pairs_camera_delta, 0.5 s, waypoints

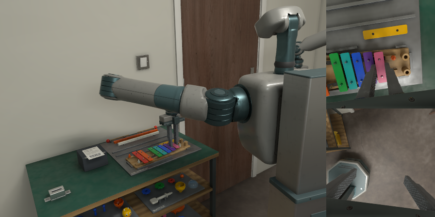R 710 -65 1382, 6 95 30, 96 -13 23, 128. L 54 184 1335, 6 95 30, 84 -21 50, 23. Base. Camera 1421, -6 -95 -30

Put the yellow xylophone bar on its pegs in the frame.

R: position x=+0 y=+0 z=+0 rotation rx=+0.1 ry=+0.0 rz=+0.0 | L: position x=-2 y=-22 z=-2 rotation rx=-0.1 ry=+0.0 rz=+0.0 grip=+51 | base forward=+0 left=+0 turn_left=+0.0
